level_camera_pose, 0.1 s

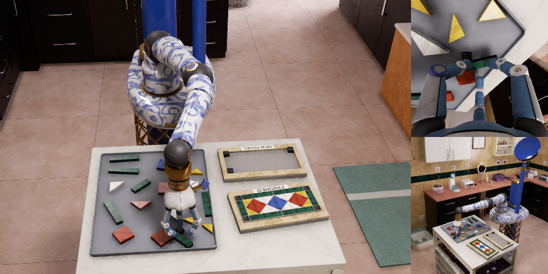R -58 1134 1041, 2 99 -15, 14 -15 -98, 36, tips 0 -26 146, 23 13 147, -22 13 147. Base. Camera 2001, 1 61 79, 100 -1 0
R485783510502599485514485402036t500500500i500500500m500500500 B500500500

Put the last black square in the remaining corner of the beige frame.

R485784510502599485514485402037t500501500
